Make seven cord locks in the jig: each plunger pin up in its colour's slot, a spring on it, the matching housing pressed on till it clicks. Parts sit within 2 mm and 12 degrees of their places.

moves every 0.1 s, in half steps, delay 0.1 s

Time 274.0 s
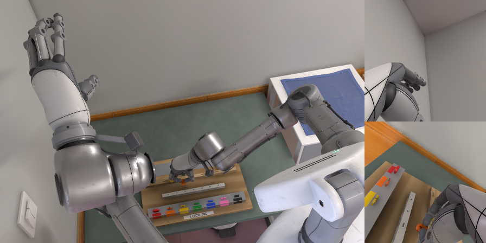C550 R478797427501600499402501520000t518539622i519563623m507549569r489545562e586723442 L446595370496517598537592486104t509510633i525388635m506387635r489387631e441685356

R502498505502594501500t499503499e486588451
R500498504502594501500t499503499
R498500504502594501500t499503499e449568451
R500500504503594499500t499503499
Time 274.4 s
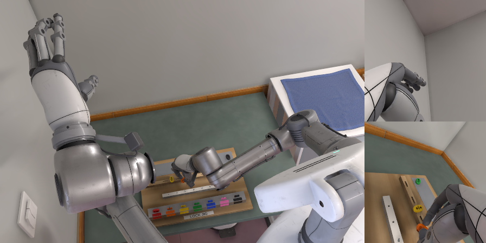C550 R478797429500600498437501577000t518539622i519563623m507549569r489545562e581739432 L446595370496517598537592486104t509510633i525388635m506387635r489387631e441685356

R500500504503592497500t499503499e425546450
R500500504503592497500t499503499e419536450
R498498504503592499500t499503499
R501498503503594499500t499503499e415536437
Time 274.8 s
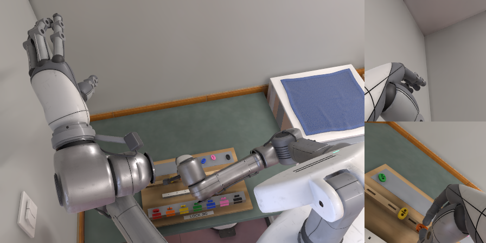C550 R478797431499600499498501600000t518539622i519563623m507549569r489545562e567748421 L446595370496517598537592486104t509510633i525388635m506387635r489387631e441685356

R498500499501586498500t499503499e416494474
R498500499501568498500t499503499e425434534
R502498505502552496500t499503499e439410555
R506496507502548496500t499503499e447420541
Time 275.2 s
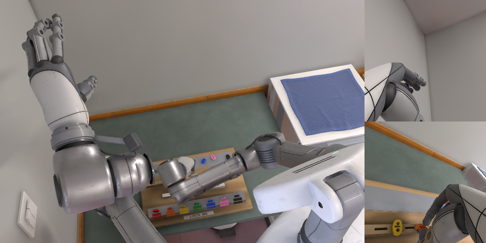C550 R478797431499600500548500588000t518539622i519563623m507549569r489545562e553740423 L446595370496517598537592486104t509510633i525388635m506387635r489387631e441685356

R503494503499550497500t499503499e447434524
R503496503498560499500t499503499e445440514
R501496503498562499500t499503499e453452504
R501496503498546499500t499503499e463468500
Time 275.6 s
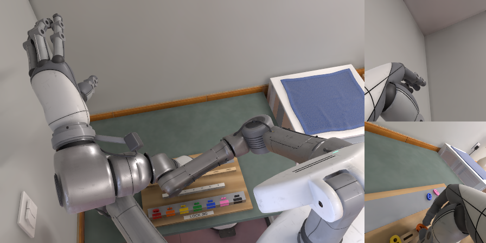C550 R479797432500600501579500561000t518539622i519563623m507549569r489545562e543729427 L446595370496517598537592486104t509510633i525388635m506387635r489387631e441685356

R500498500498524499500t499503499
R503498499498510499500t499503499
Rt499503499
Rt499503499
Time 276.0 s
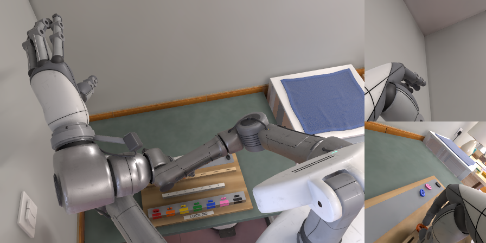C550 R479797432500600500585500552000t518539622i519563623m507549569r489545562e541727427 L446595370496517598537592486104t509510633i525388635m506387635r489387631e441685356

Rt499503499
Rt499503499
Rt499503499
R502498501t499503499
Rt499503499
Rt499503499
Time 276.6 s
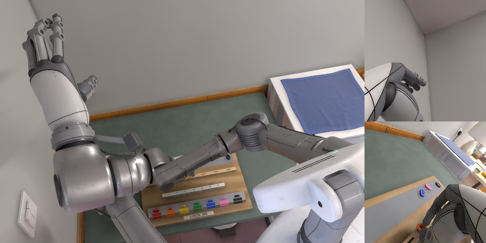C550 R479797433500600500585500552000t518539622i519563623m507549569r489545562e541727427 L446595370496517598537592486104t509510633i525388635m506387635r489387631e441685356

Rt499503499
Rt499503499
Rt499503499
R500500500500504500500t499503499
R500500500500506500500t499503499
Rt499503499
Rt499503499
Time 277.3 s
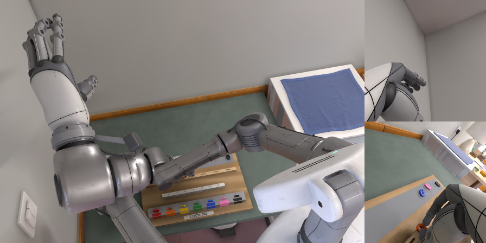C550 R478797433500600499587500550000t518539622i519563623m507549569r489545562e541728426 L446595370496517598537592486104t509510633i525388635m506387635r489387631e441685356

Rt499503499
Rt499503499
Rt499503500
Rt499501500i500498499
R500496500t500500499i500501500
R500492500t500499499
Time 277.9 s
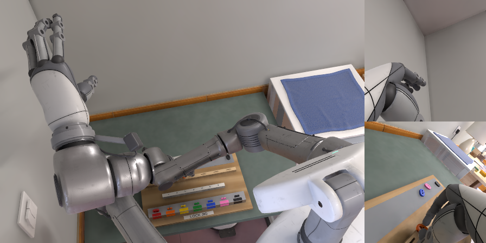C550 R478797433500600499587500550000t518539622i519563623m507549569r489545562e541727426 L446595370496517598537592486104t509510633i525388635m506387635r489387631e441685356

R499486502500498500500t500499500e494486504
R500484500500490500500t500498500i500501500e498482510
R503486499498480499500t499495500i499505500m500499504r500499504e504482512
R503492497494460498500t499491501i499508501m500500506r500499506e510482517
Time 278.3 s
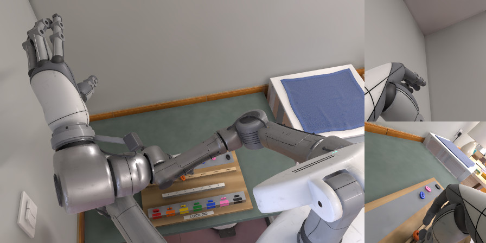C550 R478795433501600499583500556004t518537621i519565623m507548570r489545563e541725428 L446595370496517598537592486104t509510633i525388635m506387635r489387631e441685356

R503494499491440496500t499491501i499508501m500500506r500499506e518476525
R502496501489426495500m499500506r500499505
R504498502491420496500m499499505
R503498499491418496500r500499502e534464533
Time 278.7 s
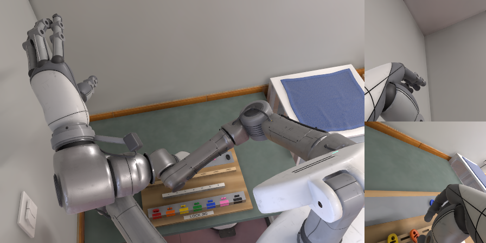C550 R478794433506600494546503589016t516529622i518573624m506548578r489544570e547719434 L446595370496517598537592486104t509510633i525388635m506387635r489387631e441685356

R503498499493418497500r500500501
R503498499494424498500m500500501r500500501
R503498497494434498500e532466526
R503498497496452500500
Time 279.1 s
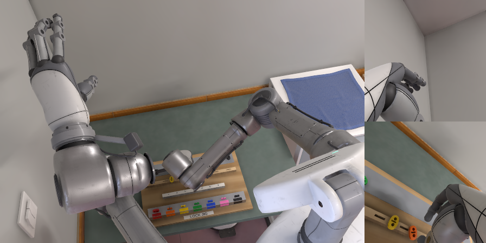C550 R479794433512599494492507599016t516528622i518573624m506547580r489543571e553712440 L446595370496517598537592486104t509510633i525388635m506387635r489387631e441685356

R503498499497472501500
R500498500499488502500
hold
R501498498
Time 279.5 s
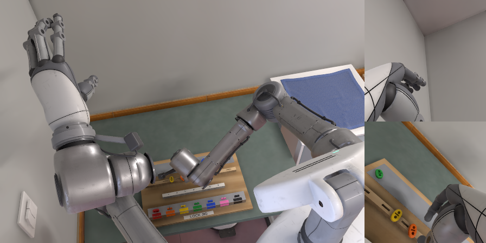C550 R479794433512599495479508597016t516528622i518573624m506547580r489543571e556710442 L446595370496517598537592486104t509510633i525388635m506387635r489387631e441685356

hold
hold
R501500498500496500500
R500504496501490503500
R496510494503476510500
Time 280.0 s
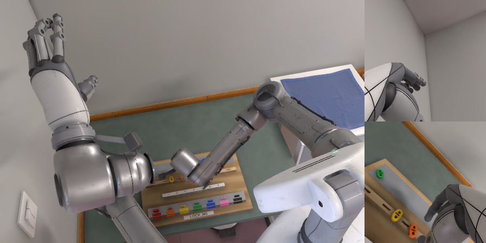C550 R479795433512599496476507597016t516528622i518573624m506547580r489543571e557710442 L446595370496517598537592486104t509510633i525388635m506387635r489387631e441685356

R492516493503464514500
R494516493503466514500
R499512493502476512500e522504505
R500508496500486506500
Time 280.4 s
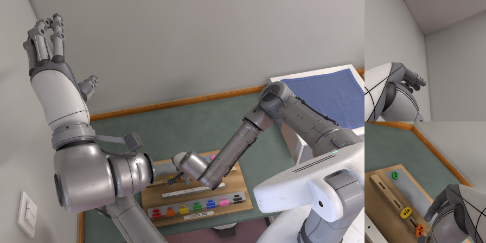C550 R477798432504600499455502589016t516528622i518573624m506547580r489543571e562712443 L446595370496517598537592486104t509510633i525388635m506387635r489387631e441685356

R499508497
R501508498
R501506498
hold
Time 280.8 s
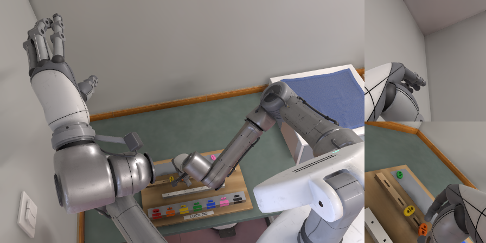C550 R477800432503600499453503588016t516528622i518573624m506547580r489543571e563712443 L446595370496517598537592486104t509510633i525388635m506387635r489387631e441685356

R501502498t500501500i500499500
Rt501504500i500495500
Rt501505500i500494500
Rt501505500i500494500
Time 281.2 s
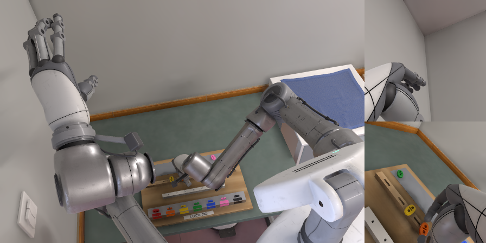C550 R477800432503600499453503588011t516531622i518570624m506547580r489543571e563713443 L446595370496517598537592486104t509510633i525388635m506387635r489387631e441685356

Rt501505500i501494500
Rt500501500i500498499
Rt500503499i501496498m500500499r500500499
Rt500505498i500495497m500500496r500500497
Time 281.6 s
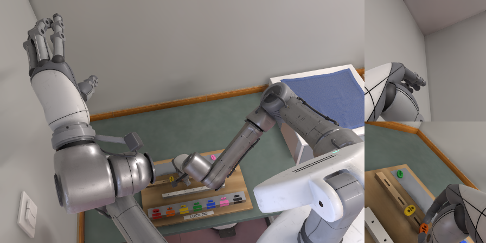C550 R477800432503600499453503588008t517533622i518568624m506547580r489543571e563713443 L446595370496517598537592486104t509510633i525388635m506387635r489387631e441685356

Rt500505498
R501498498t500506499m500500497r500500497
R501496498i501495499m500500497r500500497
R501494498m500500497r500500497
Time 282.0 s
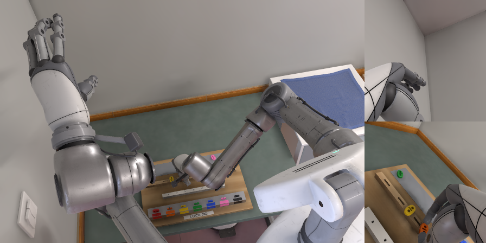C550 R477800432503600499453503588007t517534622i518567624m507547575r489544567e563712443 L446595370496517598537592486104t509510633i525388635m506387635r489387631e441685356

R501494498t500505498m500500497r500500497
R501494498t500505498m500500497r500501497
R501494498
R501492498t500504499i500496498m500501498r500501498
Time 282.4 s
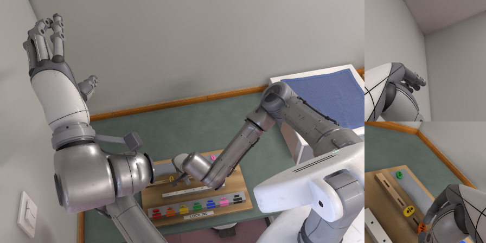C550 R477799432503600499453503588007t517534622i519566624m507547571r489544564e563712443 L446595370496517598537592486104t509510633i525388635m506387635r489387631e441685356

R501488498502502501500t500502499i500498499r500501499
R503488499502512501500m500500501r500501501
R504490500502526501500r500500502e483506493
R506494500501540498500t500503499i500497499m500500502e475512488
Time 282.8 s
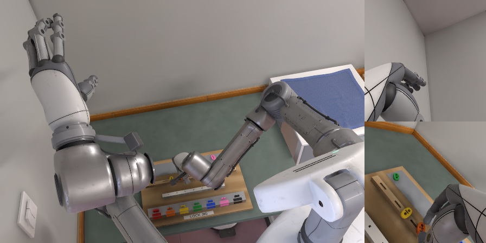C550 R477797432502600499461502592007t517534622i518566624m507547571r489545564e562712443 L446595370496517598537592486104t509510633i525388635m506387635r489387631e441685356

R508498501501548498500
R506500500503542499500
R506500500503526499500t500504499i501496498
R503496499500512500500
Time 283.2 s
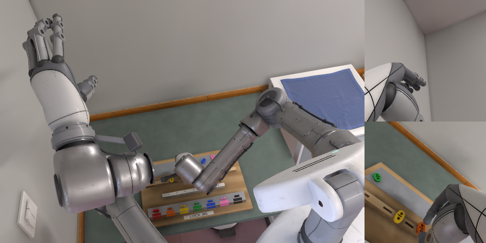C550 R479797433503600499489501599007t517534622i518566624m507548572r489545565e558716440 L446595370496517598537592486104t509510633i525388635m506387635r489387631e441685356

R503498499500504500500t500503500i500497499
Ri500497499
Rm500500501
Rt500503499
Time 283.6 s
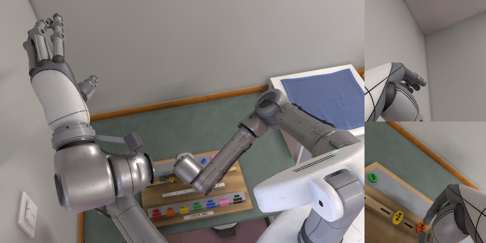C550 R479797433503600499490501599007t517535622i518566624m507548573r489545565e558717440 L446595370496517598537592486104t509510633i525388635m506387635r489387631e441685356

R503500499502496501500
R507504499503492503500
R509506499502492505500
R507506499
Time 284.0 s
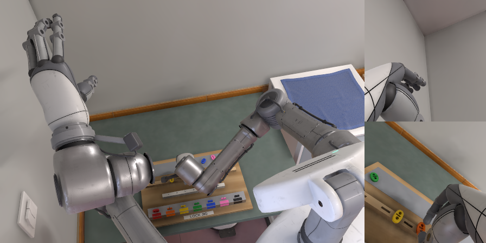C550 R480798433501600500486500599007t517535622i518566624m507548573r489545565e560717440 L446595370496517598537592486104t509510633i525388635m506387635r489387631e441685356

R503506499
R499504497e492498499
R499502497
R501500498t500503499
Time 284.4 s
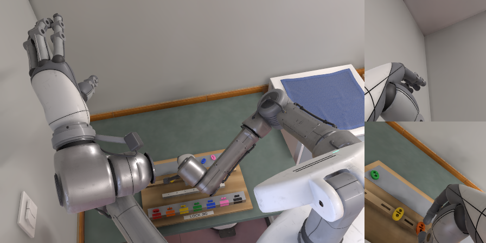C550 R480799433500600500485500599006t517535622i518566624m507548573r489545565e560717440 L446595370496517598537592486104t509510633i525388635m506387635r489387631e441685356

Rt500501500i500499500
Rt500499500i500501500
Rt499495500i499505500m500500502r500499503
Rt499492500i499508500r500499505
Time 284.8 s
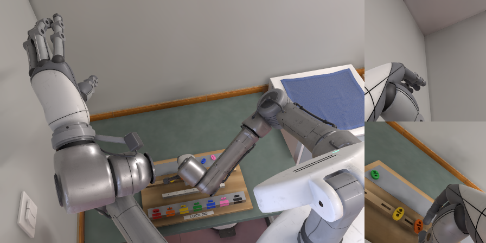C550 R480800433500600500485500599007t517534622i518567624m507548574r489545565e560717440 L446595370496517598537592486104t509510633i525388635m506387635r489387631e441685356

Rt499493500i499507500m500501504r500499505
Rm500500502r500500504
Rm500499505r500500502
hold
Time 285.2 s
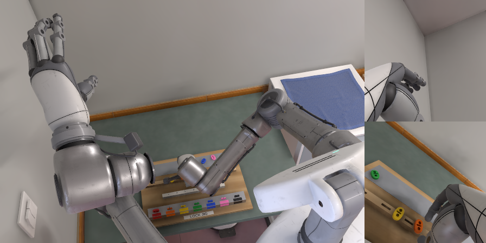C550 R480800433500600500485500599017t516528622i517574624m507547577r489544571e560717440 L446595370496517598537592486104t509510633i525388635m506387635r489387631e441685356

R501498498499500502500
R501498498498498506500
R504498500496494520500
R508498501495492534500
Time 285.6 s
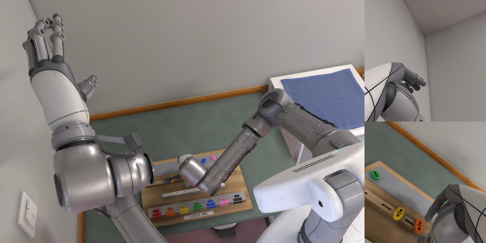C550 R480800433495600499483500599017t516528622i517574624m507547580r489544571e563717441 L446595370496517598537592486104t509510633i525388635m506387635r489387631e441685356

R512500503491490548500
R512502503487486557500e611526504
R512502503487486557500e607528496
R511502500488488551500
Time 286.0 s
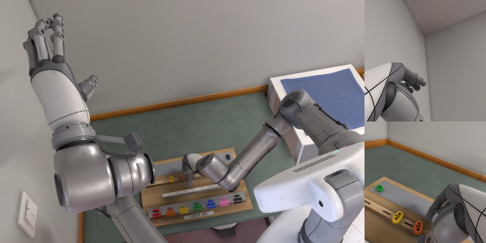C550 R480800433460591490475500597017t516528622i517574624m507547580r489544571e584722442 L446595370496517598537592486104t509510633i525388635m506387635r489387631e441685356

R507502499489490537500
R506502500494494521500
R503500499497498512500
hold
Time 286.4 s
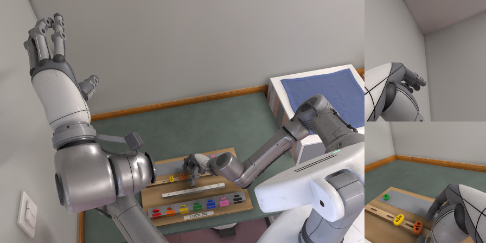C550 R481800433445582483470500596017t516528622i517574624m507547580r489544571e594727440 L446595370496517598537592486104t509510633i525388635m506387635r489387631e441685356

R499498497499500502500
hold
hold
R496498498
R493500497
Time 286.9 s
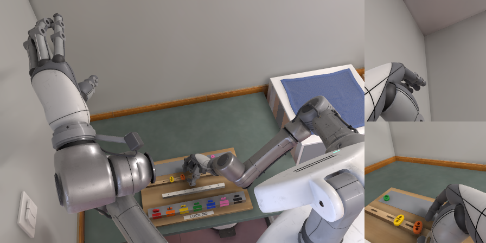C550 R480800433444581483470500596017t516528622i517574624m507547580r489544571e594727440 L446595370496517598537592486104t509510633i525388635m506387635r489387631e441685356

R488502497500498500500
R488502497
R489502495
R493504495
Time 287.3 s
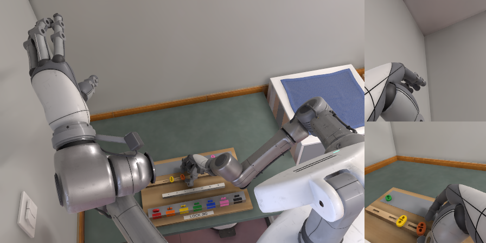C550 R478801433445581482470500595017t516528622i517574624m507547580r489544571e592728439 L446595371496517598537592486104t509510633i525388635m506387635r489387631e441685356

R495504496
R497504497i500499500
Rt501504500i501495500
Rt501505500
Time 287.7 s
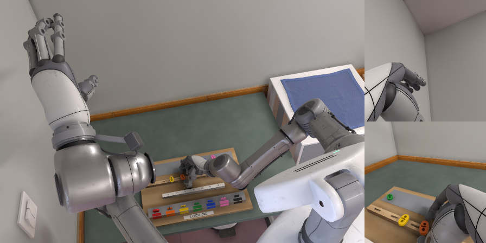C550 R477802433445581482470500595016t516528622i517573624m507547580r489544571e591729439 L446595370496517598537592486104t509510633i525388635m506387635r489387631e441685356

Ri501494500
Rt501504500i501494500
Rt500501500i500499499
Rt500503499i500497498m500500499r500500499
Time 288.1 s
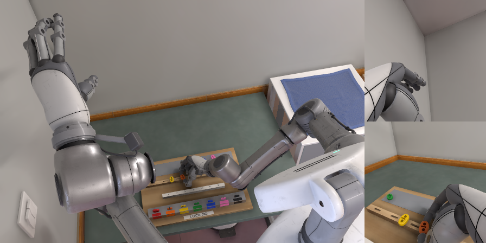C550 R477802433445581482470500595010t517532622i519569625m507547580r489544571e591729439 L446595370496517598537592486104t509510633i525388635m506387635r489387631e441685356

Rt500505498i500496497m500500496r500500497
hold
R501494498t500505499m500500496r500500497
R499490497m500500497r500500497
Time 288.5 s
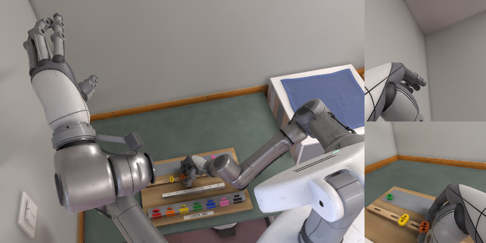C550 R477802433445581482470500595009t517532622i518568623m507547576r489544568e591729439 L446595370496517598537592486104t509510633i525388635m506387635r489387631e441685356

R499482497501498498500t500504499m500500497r500500497e492484510
R498474495502496496500t500504499m500500497r500500497e488474514
R492472484509484482500e467456523
R482476469518470466500t500504499m500500497r500501498e431436530
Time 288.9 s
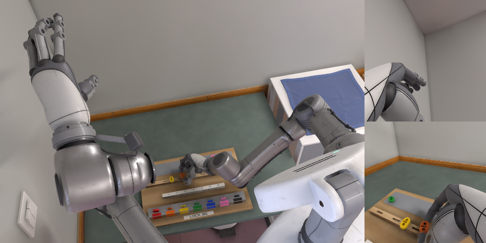C550 R477798432450584482465500594009t517532622i518568623m507547573r490544564e589724442 L446595371496517598537592486104t509510633i525388635m506387635r489387631e441685356

R473478454530456454500e397418529
R471478445540446445500e371406521
R471478438551440443500t500504499m500501499r500501498e358410504
R474478437558438448500e355428484
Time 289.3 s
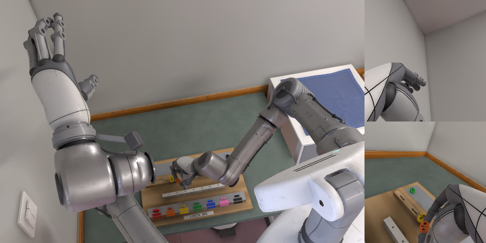C550 R472794422487599496433494574009t517533622i518568623m507547570r489545563e565707446 L446595371496517598537592486104t509510633i525388635m506387635r489387631e441685356

R475484434562438454500e362446467
R478490433565436462500e366464452
R480498432570436470500e376476443
R484502433571436479500e385494432
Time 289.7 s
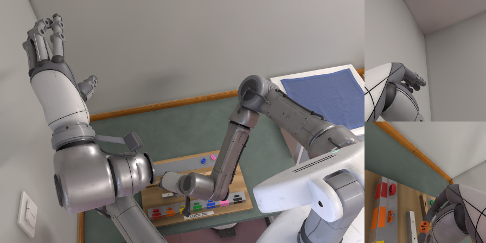C550 R469792411506590542406491532010t517533622i518568623m507548570r489546561e538698437 L446595370496517598537592486104t509510633i525388635m506387635r489387631e441685356

R486504438570440488500e415518437
R490506446563444493500e462556454
R495506459546458497500e495560476
R501504477528474501500e506542490
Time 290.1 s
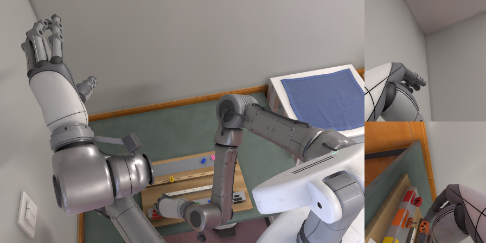C550 R465792401487563577401492489010t517533622i518568623m507548570r489546561e527706427 L445595370496517598537592486104t509510633i525388635m506387635r489387631e441685356

R502500490512488503500e505518498
Re504508500
hold
hold
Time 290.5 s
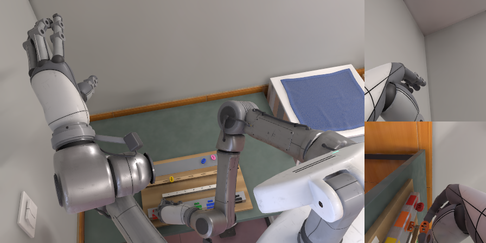C550 R465792400482559579402492484010t517533622i518568623m507548570r489546561e528709426 L446595370496517598537592486104t509510633i525388635m506387635r489387631e441685356

R502502501500500500500e506506502
R501504503501500498500e511512505
R501504503e516518504
R501504503e516518504
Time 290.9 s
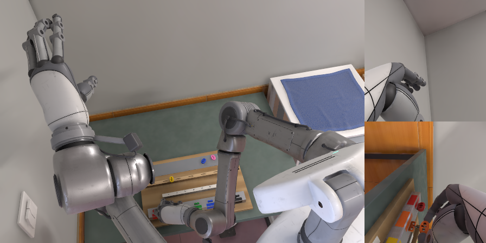C550 R465793400483558579402493484010t517533622i518568623m507548570r489546561e529711427 L446595370496517598537592486104t509510633i525388635m506387635r489387631e441685356

R502506501e510514502
R503506499502500501500t500505499i501496499
R503506499t500505499
R503506499t500505499
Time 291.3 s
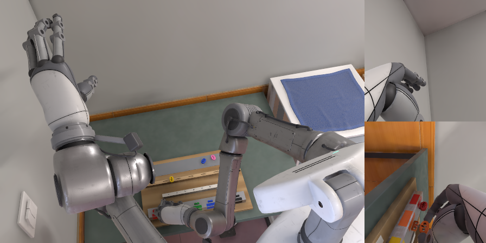C550 R465795401483558580402493484010t517533622i518569623m507548570r489546561e531713427 L446595370496517598537592486104t509510633i525388635m506387635r489387631e441685356

R501506498t499504499
R501506498t499504499
R503504499t499504499
R503502499t499504499
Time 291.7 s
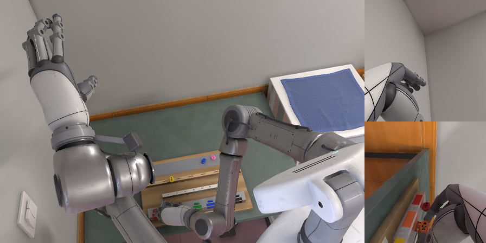C550 R465796401483558580402493484010t517533622i518569623m507548570r489546561e531714427 L446595370496517598537592486104t509510633i525388635m506387635r489387631e441685356

Rt499504499
R501500498t499504499
Rt499504499
Rt499504499
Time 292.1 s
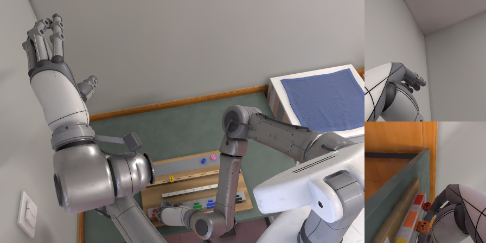C550 R465796401483558580402493484010t517533622i518569623m507548570r489546561e531715426 L446595370496517598537592486104t509510633i525388635m506387635r489387631e441685356

Rt499504499
Rt499504499
Rt499504499
Rt499504499
Rt499504499
Rt499504499
Rt499504499
